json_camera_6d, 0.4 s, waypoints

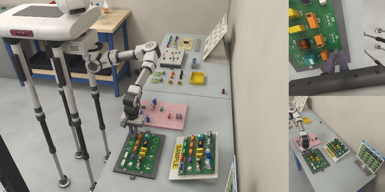R -56 199 1327, 4 81 58, -97 -11 22, 12. Base. Camera 952, -4 -81 -58
{"arm": {"position": [-0.056, 0.199, 1.327], "rotation": [-0.239, 0.571, -0.785, -0.970, -0.109, 0.217], "gripper": 0.012}, "base": [0.000, 0.000, 0.000]}

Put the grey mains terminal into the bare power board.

{"arm": {"position": [-0.056, 0.203, 1.329], "rotation": [-0.242, 0.570, -0.785, -0.969, -0.109, 0.220], "gripper": 0.007}, "base": [0.000, 0.000, 0.000]}
